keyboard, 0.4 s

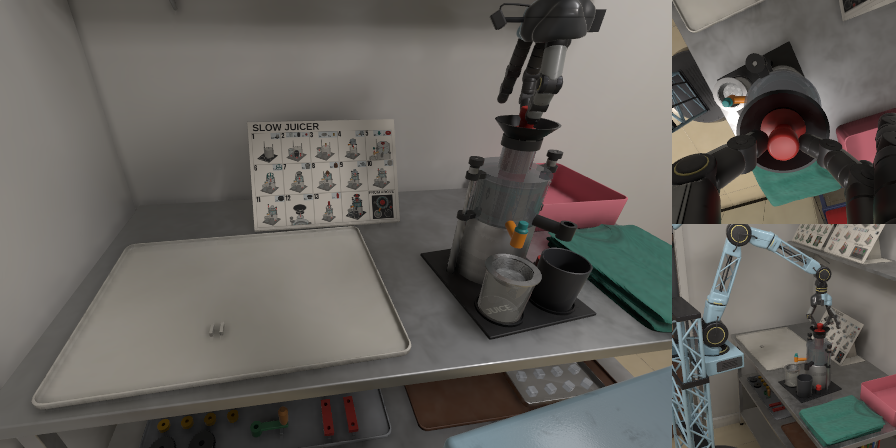R 359 124 640, 1 100 1, 24 -1 97, 30, tips 0 -28 176, 30 105 172, 0 25 178, -30 95 176. Camera 500, 1 51 86, 100 -1 0

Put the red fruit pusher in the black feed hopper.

> r14 z15 thumb 0 -10 0 index 0 5 -4 middle 0 10 0 ring 0 14 -7
